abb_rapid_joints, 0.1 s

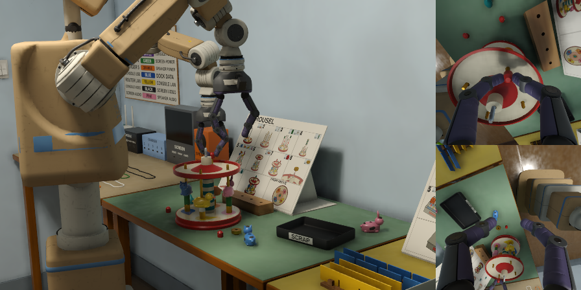R joints 135 6 -119 99 -59 40 5, 370 -108 1111, 0 0 -100, -100 4 0, 37, tips 0 -27 145, 0 27 146. L joints 113 36 -123 94 -69 16 -38, 423 319 978, 0 1 -100, 100 -6 0, 10, tips 0 13 145, 0 -13 145. Torso joints 550. Base. Camera -39 -1503 1356, 25 95 -18, 96 -26 -3
T_ROB_R: MoveAbsJ [135.3,6.1,-119.0,98.9,-59.5,40.1,4.7], vmax, fine, tool0;
T_ROB_R: g_MoveTo 37.2;
T_ROB_R: Set_thumb [0.0,-26.9,145.4];
T_ROB_R: Set_index [0.0,26.9,146.2];
T_ROB_L: MoveAbsJ [112.9,36.0,-123.4,94.1,-69.1,16.1,-37.8], vmax, fine, tool0;
T_ROB_L: g_MoveTo 9.6;
T_ROB_L: Set_thumb [0.0,13.0,144.9];
T_ROB_L: Set_index [0.0,-13.2,145.3];
Set_torso [550.3];
Set_base [0.0,0.0,0.0];

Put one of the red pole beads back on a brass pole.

T_ROB_R: g_MoveTo 37.7;
T_ROB_R: Set_thumb [0.0,-27.1,145.5];
T_ROB_R: Set_index [0.0,27.7,146.2];
T_ROB_L: MoveAbsJ [112.4,36.0,-123.5,93.9,-68.8,15.7,-37.9], vmax, fine, tool0;
T_ROB_L: g_MoveTo 0.0;
T_ROB_L: Set_thumb [0.0,-19.0,124.6];
T_ROB_L: Set_index [0.0,31.7,111.9];
